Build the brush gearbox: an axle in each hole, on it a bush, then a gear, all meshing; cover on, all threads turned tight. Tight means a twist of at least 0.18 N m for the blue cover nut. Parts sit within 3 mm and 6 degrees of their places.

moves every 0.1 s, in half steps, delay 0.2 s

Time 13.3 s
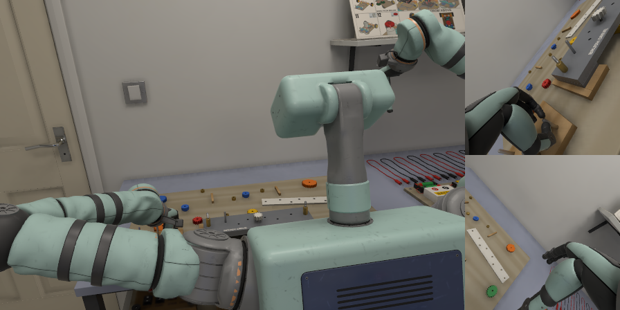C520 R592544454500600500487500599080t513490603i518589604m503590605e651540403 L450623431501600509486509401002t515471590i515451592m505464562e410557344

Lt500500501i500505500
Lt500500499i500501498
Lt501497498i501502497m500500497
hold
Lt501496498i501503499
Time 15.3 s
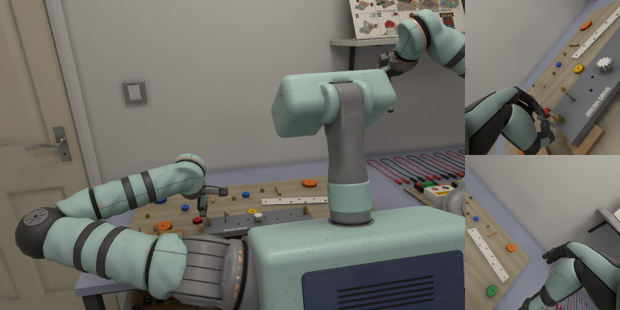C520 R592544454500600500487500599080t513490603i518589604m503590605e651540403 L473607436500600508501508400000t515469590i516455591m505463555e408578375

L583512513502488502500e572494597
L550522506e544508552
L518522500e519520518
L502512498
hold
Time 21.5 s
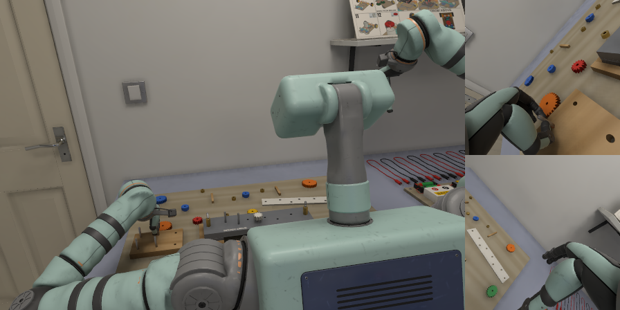C520 R591544454500600500487500599080t513490603i518589604m503590605e651540403 L436625443499600509512509401000t514470590i516455591m505463561e406603352

L502458498i500503499m500500497e496478511
L511432498
L523412499
L551416501t500498499i500502499m500499498
L578434500m500500499e503412544
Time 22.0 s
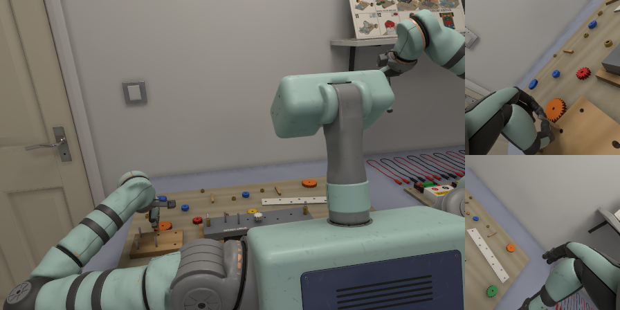C520 R591544454500600500487500599080t513490603i518589604m503590605e651540403 L436616443499600509512509401000t515469590i516455592m505463557e405597354

L592460501e508446559
L600480501t501497499i501503499m500500501e515486583
L604492503e523514603
L605492504t501496498i501504498m500500499e534516611
L606494502e544510611
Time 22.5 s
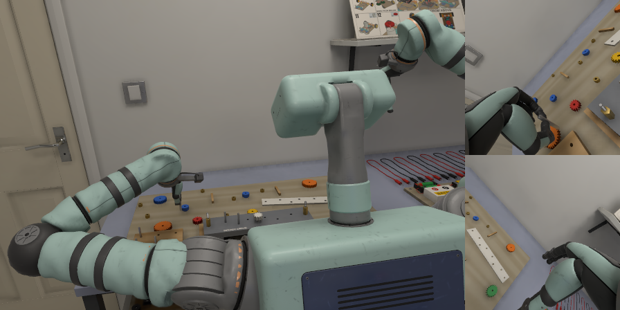C520 R592544454500600500487500599080t513490603i518589604m503590605e651540403 L457602444498600509512509401000t515469590i516455592m505463555e406579368

L608492500e557498610
L608494502e564490603
L604502501e568488592
L592526501e567508578
L573546501
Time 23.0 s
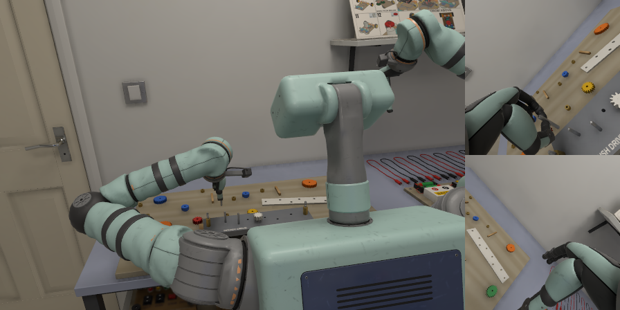C520 R592544454500600500487500599080t513490603i518589604m503590605e651540403 L485601446498600509512509401000t515469590i516455592m505463554e420579398

L543550499
L515542497
L501522496t500497499
L499504496t500498499i500502499m500500501
hold
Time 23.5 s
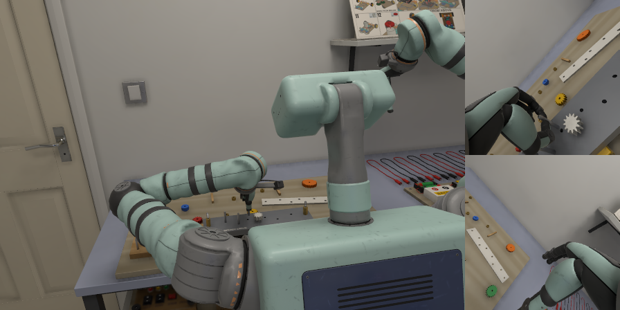C520 R592544454500600500487500599080t513490603i518589604m503590605e651540403 L502612447499600509512509401000t515469590i516455592m505463554e432583412

Lm500500502
hold
L496500501
L493502505
L495506503
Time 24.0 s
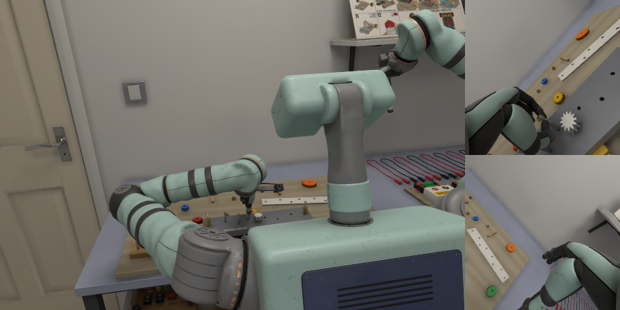C520 R592544454500600500487500599080t513490603i518589604m503590605e651540403 L502613447499600509512509401000t515470590i516455592m505463556e432584412

L498508498
L501504496
hold
hold
L498502498
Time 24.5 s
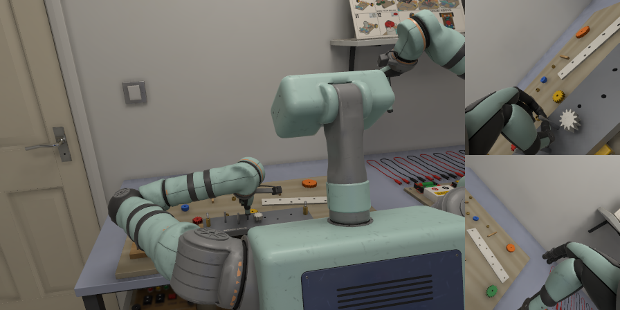C520 R592544454500600500487500599080t513490603i518589604m503590605e651540403 L501615448499600509512509401000t515470590i516455592m505463556e431586411

L496508497
L496510497t500499500i500501500
L498510498t500501500i500499500
L500506498t500502500
Lt500502500i500498500
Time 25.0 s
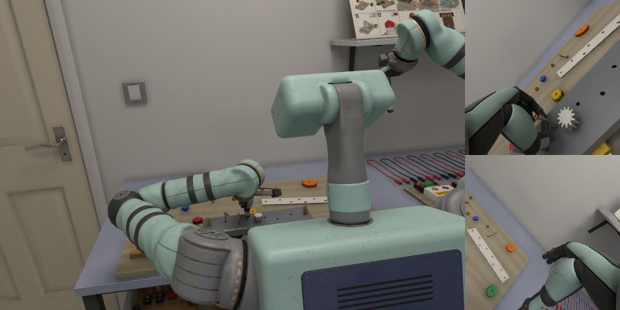C520 R592544454500600500487500599080t513490603i518589604m503590605e651540403 L501617448499600509512509401000t515470590i516455592m505463556e431588410

Lt500503500i500497500
L498494498t500504500i499496500
L498478498t500502500i499495500m500500503
L493462494m500500504e496482497
L466452487500498500500m500500504e472476476
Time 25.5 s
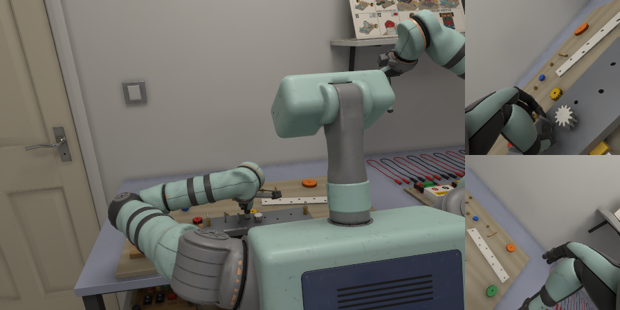C520 R592544454500600500487500599080t513490603i518589604m503590605e651540403 L501618448499600509512509401004t515473590i516451592m505463556e430588410

L435450480500496500500m500500503
L414468474500494500500
L404486472500494500500
L401496473500494500500m500500501e432498394
L401500473500494500500e441490381
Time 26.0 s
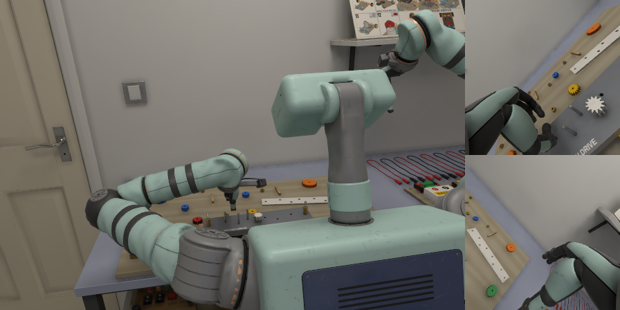C520 R592544454500600500487500599080t513490603i518589604m503590605e651540403 L488608444499600509514509401006t515474591i515448592m505463561e420581400

L402502471500494500500
L402502471500494502500
L410502473500494502500
L421502475e554324379
L423508476500496500500e570356412
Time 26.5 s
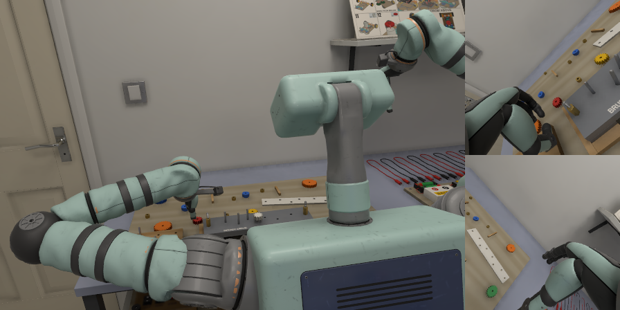C520 R591544454500600500487500599080t513490603i518589604m503590605e651540403 L461609436499600509520509402006t515474591i515448592m505463562e407571364

L415516476500494500500e554420436
L427526478500496500500e526468465
L456532487500496498500
L481526492
L495512495
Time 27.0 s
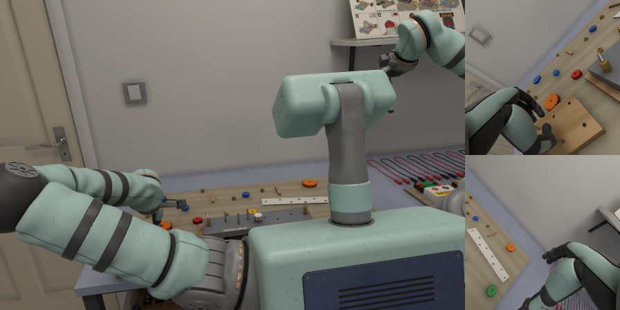C520 R592544454500600500487500599080t513490603i518589604m503590605e651540403 L440613430498600509523509403006t515474591i515448592m505463562e420540341

hold
hold
L502510498
L500522498
L500516498e484524509
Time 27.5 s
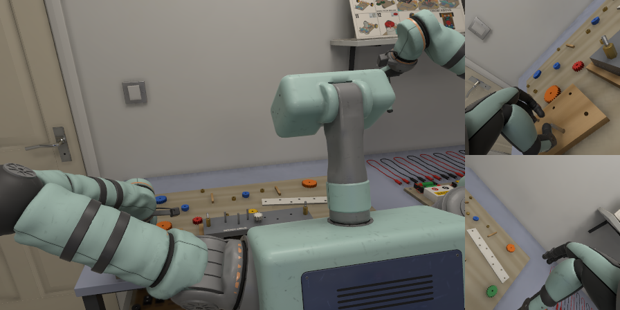C520 R592544454500600500487500599080t513490603i518589604m503590605e651540403 L437617429498600509524509403006t515474591i515448592m505463562e419541341

L500504498e485524503
L500500498t500498500i500503500e485522501
L500508498t500495500i500505500e486522507
L500520498i501505500
L500516498i501506500
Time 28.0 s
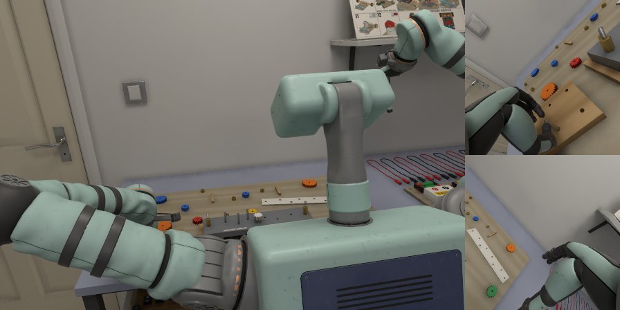C520 R591544454500600500487500599080t513490603i518589604m503590605e651540403 L437621429498600509524509403006t515474591i515448592m505463562e416546342

L500504498t500497500i501506499
Lt500502499i500501499
Lt500499498i500502498m500500499
Lt501497498m500500497
L500498498i501503498
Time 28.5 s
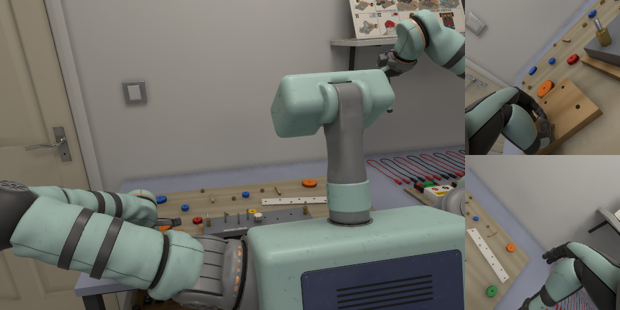C520 R592544454500600500487500599080t513490603i518589604m503590605e651540403 L437624429498600509524509403000t514470591i516454592m505463562e415548343

Lm500500497
L500494498m500500497
L500480498t500497499i500503499
L502460498m500500497
L510432500500498502500
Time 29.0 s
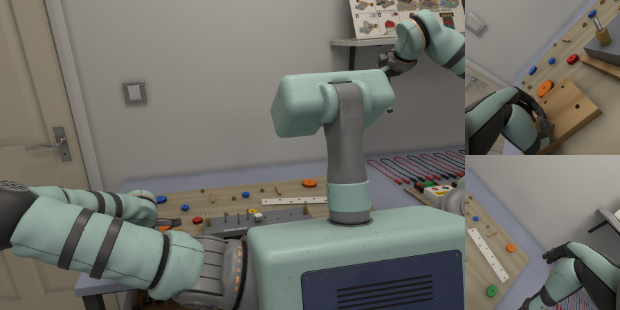C520 R591544454500600500487500599080t513490603i518589604m503590605e651540403 L437624429498600509524509403000t515470590i516455591m505463558e415548343

L522410503500496502500
L549416508500496500500t501496499m500499498
L575436514500496498500
L586464518498494498500
L588484519500494498500e434672656
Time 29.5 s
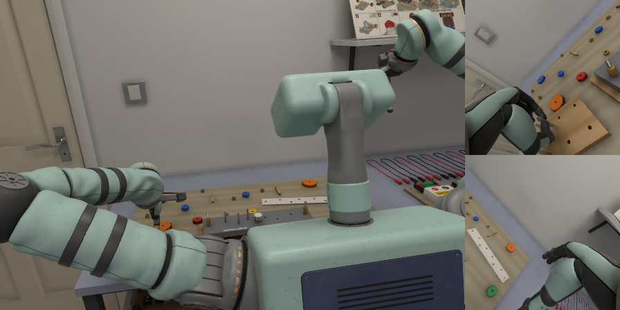C520 R592544454500600500487500599080t513490603i518589604m503590605e651540403 L443606431497600509527509404000t515469590i516455591m506463555e418543340

L592494521502494498500e476654683
L603492524502496500500e530588686
L610490523502496502500e559526664
L610492521502496502500e573484636
L606492520502496502500e584466616
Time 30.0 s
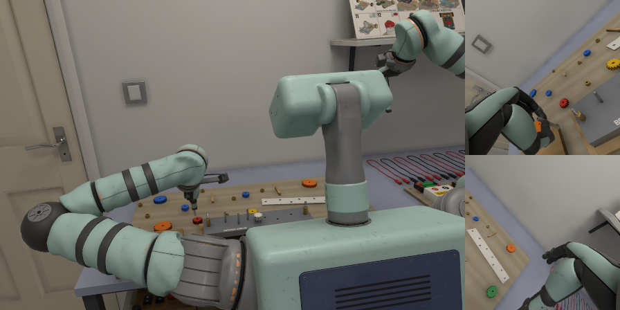C520 R591544454500600500487500599080t513490603i518589604m503590605e651540403 L467602437499600508532508406000t515469590i516455592m506462554e410574379

L604492522500494500500
L602496521500494498500e597452582
L602502521500494498500e599448566
L594518518502494498500e594470557
L583542515e584492546
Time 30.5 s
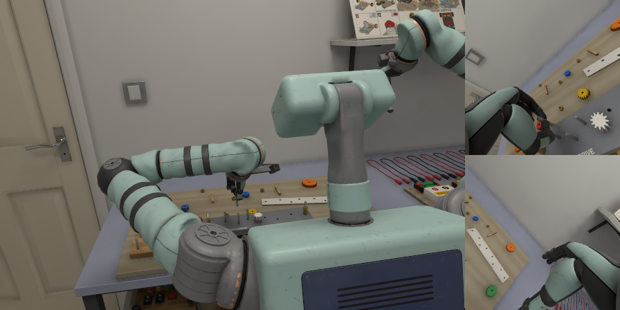C520 R592544454500600500487500599080t513490603i518589604m503590605e651540403 L497601444496600508536509407000t515469590i516455592m506462554e433564410

L553552511501498496500e557508530
L522546505501498496500e525522518
L502530498e504526509
L497508495500500498500e497518504
L499498496
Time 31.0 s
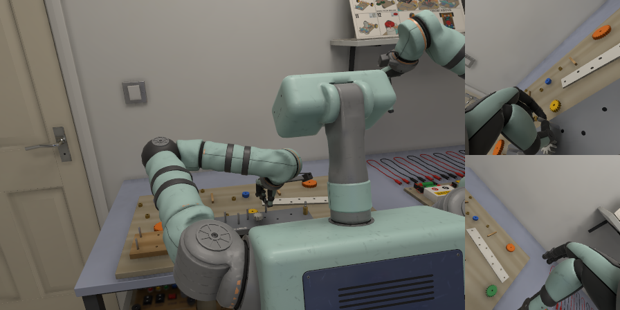C520 R592544454500600500487500599080t513490603i518589604m503590605e651540403 L515612449495600508540510409000t515469590i516455592m506462554e452560421

hold
hold
hold
hold
L496496499
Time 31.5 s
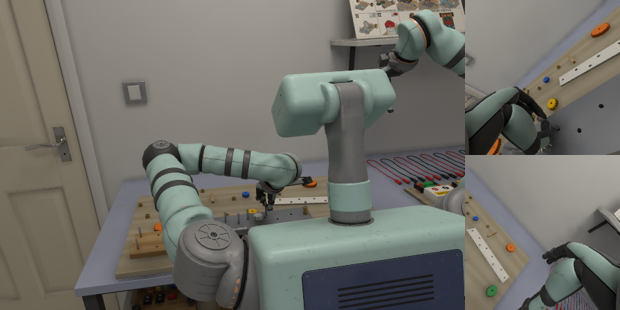C520 R592544454500600500487500599080t513490603i518589604m503590605e651540402 L515613448496600508540509409000t515469590i516455592m506462554e452561421

hold
L496498497
hold
hold
L496498499
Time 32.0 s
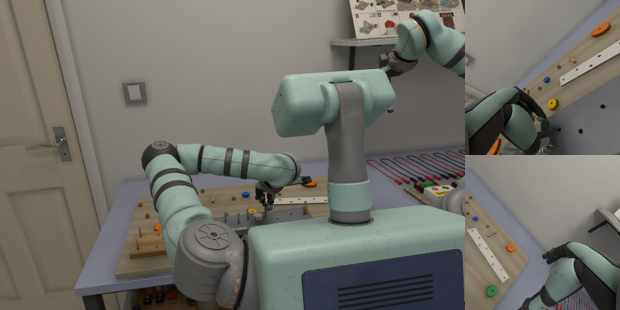C520 R592544454500600500487500599080t513490603i518589604m503590605e651540402 L514613449496600509540509409000t515469590i516455592m506462554e451561421

L494502499
L495506497
L496508497
hold
hold
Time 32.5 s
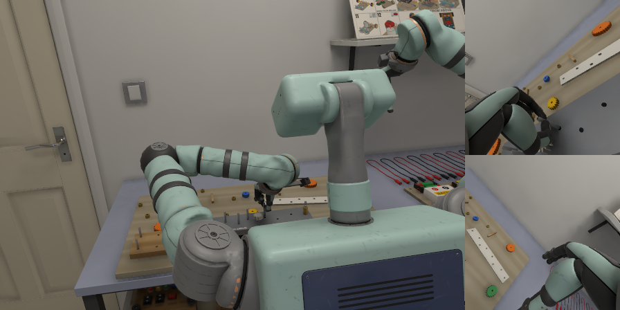C520 R592544454500600500487500599080t513490603i518589604m503590605e651540402 L513614449496600509540509409000t515469590i516455592m506462554e451562421

hold
L500502500495500503500
L502508500491500506500t500497499
L502510500t500499500i500501500
L500510500t500501500i500499500
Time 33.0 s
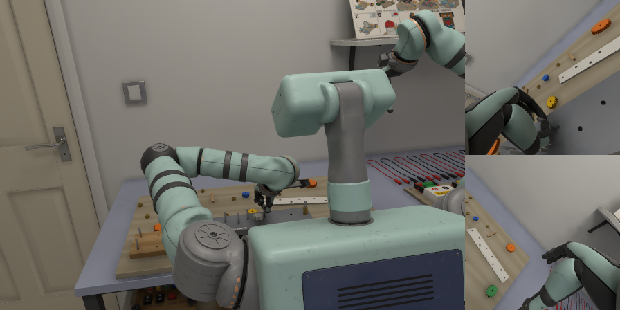C520 R592544454500600500487500599080t513490603i518589604m503590605e651540402 L513616449495600507540508409000t515469590i516455592m506462554e451563421

L498506498500500500500t500501500
Lt500502500i500498500
Lt500503500i499497500
L498494498t500505500i499496500
L496478497t500503500i499495500m500501503
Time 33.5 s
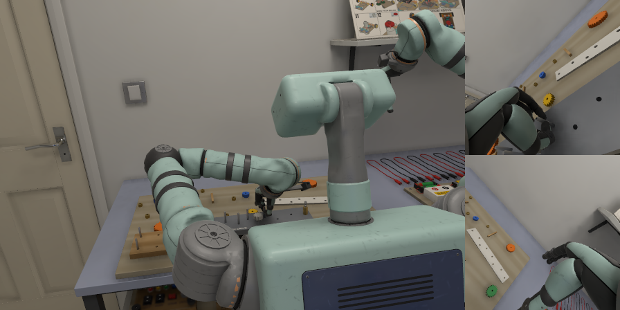C520 R592544454500600500487500599080t513490603i518589604m503590605e651540402 L514618449493600504540506409000t515471591i516453592m506462554e452564422

L491462496t500501500m500500505
L462452494500504500500m500500505
L430450493500508498500m500500505e423504459
L408468493502510498500e399526446
L396486490502510498500e398534431
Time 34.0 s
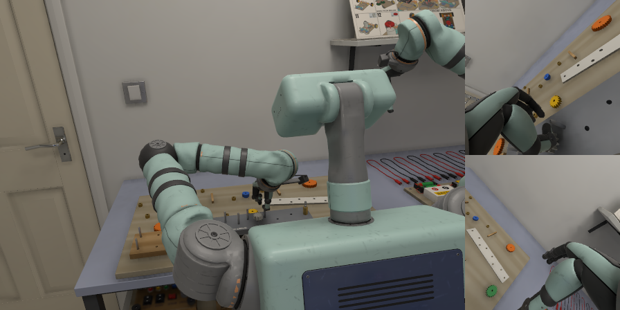C520 R592544454500600500487500599080t513490603i518589604m503590605e651540402 L510612449493600504539506408007t514474591i515448592m506463558e448560419

L394496490500508500500m500500501e400536420
L396498490500508500500m500500501e411534410
L398500491502508500500
L397500493502510500500
L397500493502510500500
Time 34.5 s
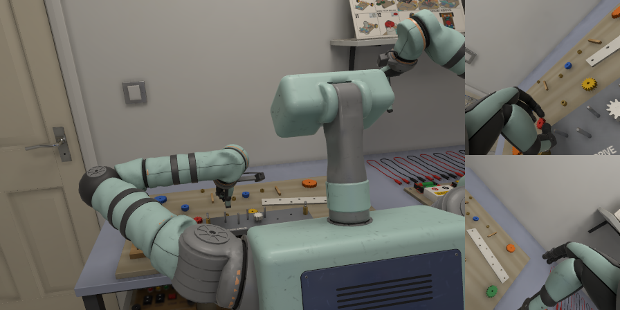C520 R592544454500600500487500599080t513490603i518589604m503590605e651540403 L483608446496600506530507405006t514474590i515447592m506463562e421568398

L396500490502510500500
L396500490500510500500
L397500493500510498500
L399500493500508498500
L398502491502508498500
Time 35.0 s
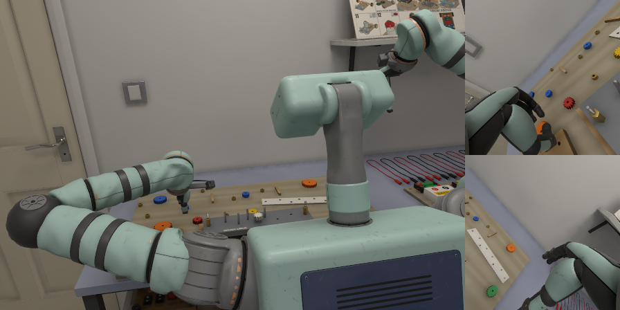C520 R591544454500600500487500599080t513490603i518589604m503590605e651540403 L454609444497600507521508403006t514474590i515447592m506463562e408564364

L400512491502510498500
L409522493502510500500
L440530495502506500500
L470532496
L490518498500502500500
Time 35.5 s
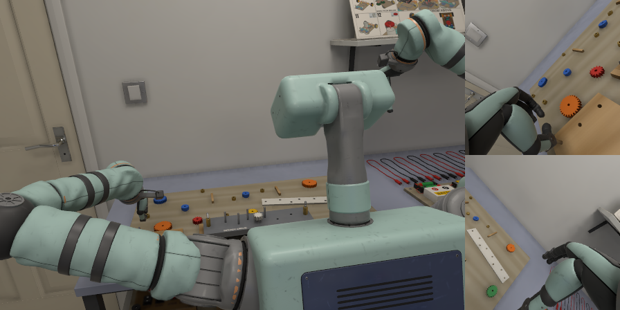C520 R592544454500600500487500599080t513490603i518589604m503590605e651540403 L427612442499600509513509401006t514474590i515447592m506463562e412553345

L500504498
hold
hold
hold
hold
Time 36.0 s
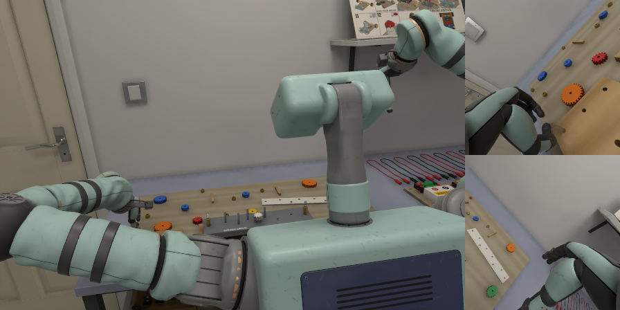C520 R591544454500600500487500599080t513490603i518589604m503590605e651540403 L423617442499600509511509401006t514474590i515447592m506463562e412554345

L502496498
L504496499
hold
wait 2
L498512498
L498526498t500498500i500503500
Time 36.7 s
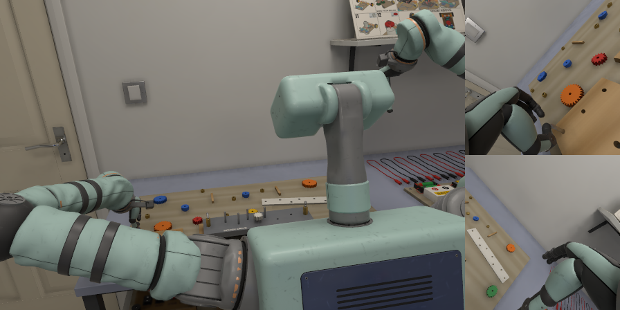C520 R591544454500600500487500599080t513490603i518589604m503590605e651540403 L423617442499600509511509401006t514474590i515447592m506463562e412554345

L500530498t500496500i501506500
L500528498t500496500
L500516498t500497500i501506500
Lt500497500i501506499
Lt500499500
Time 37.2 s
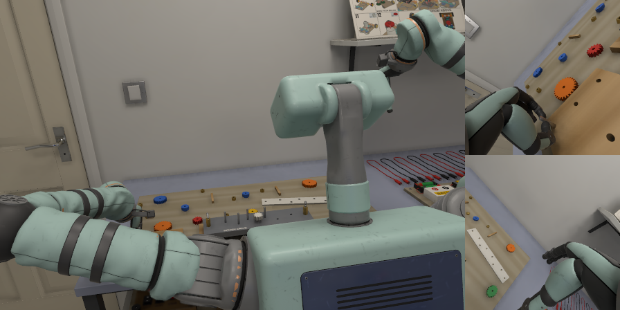C520 R591544454500600500487500599080t513490603i518589604m503590605e651540403 L423624442499600509511509401000t515470590i516452592m506463562e411555347

Lt500500499i500502498
L500498498t500498497i500502497m500500497
Lt501497498i500502498
Lt501495498i501503499
L500492498m500500497
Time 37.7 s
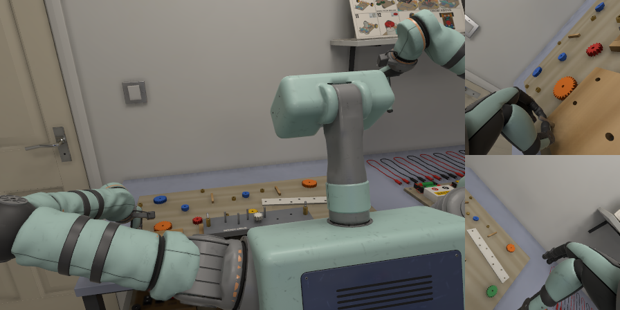C520 R591544454500600500487500599080t513490603i518589604m503590605e651540403 L423624442499600509511509401000t514470590i516456591m506463561e411556347

L500476498
L502456498i500504498m500500497
L509428498m500500497
L519406498e503494486
L543408499
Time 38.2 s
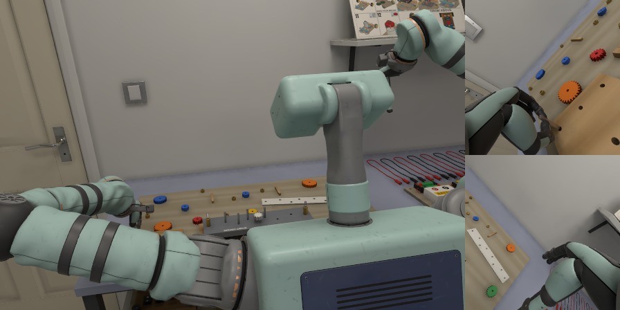C520 R591544454500600500487500599080t513490603i518589604m503590605e651540403 L423618442499600509511509401000t515469590i516455592m506463556e411554346

L566424500
L586452500
L600476501
L606492502
L606498502
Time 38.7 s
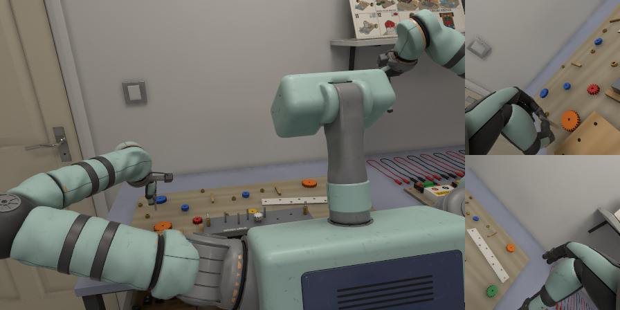C520 R592544454500600500487500599080t513490603i518589604m503590605e651540403 L440599442499600509512509401000t515469590i516456592m506463555e411554346

L606500500
L606498500
L606498500
L606500500
L606500500
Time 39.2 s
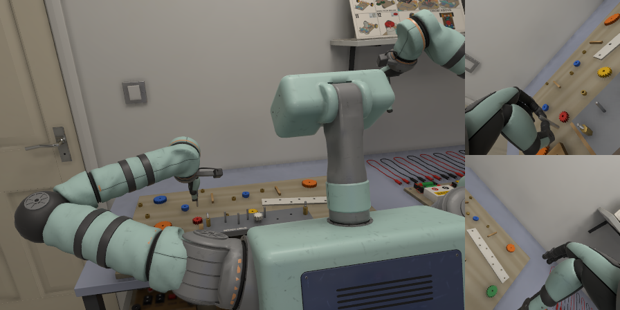C520 R591544454500600500487500599080t513490603i518589604m503590605e651540403 L469599443499600509511509401000t515469590i516456592m506463555e409566371

L606498500
L606498500
L606500500
L606502500
L602508499
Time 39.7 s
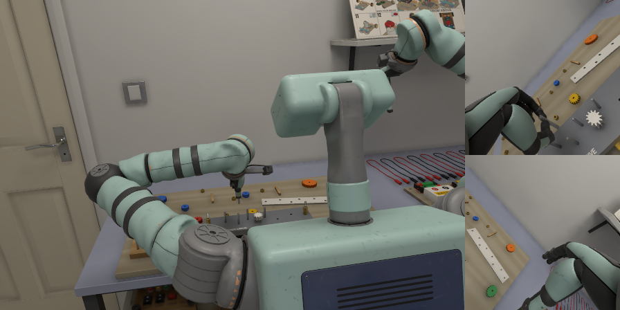C520 R592544454500600500487500599080t513490603i518589604m503590605e651540403 L498600445499600509511509401000t515469590i516456592m506463555e425566403

L592530499
L576550500
L543554499
L513544497e513544515
L499524496
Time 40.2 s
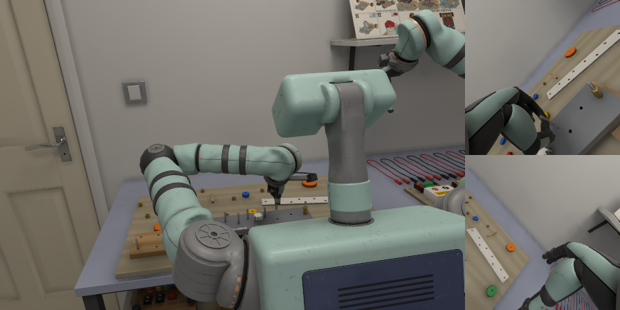C520 R592544454500600500487500599080t513490603i518589604m503590605e651540403 L523608446498600509511509401000t515469590i516456592m506463555e450563421

hold
L498498498
hold
hold
hold
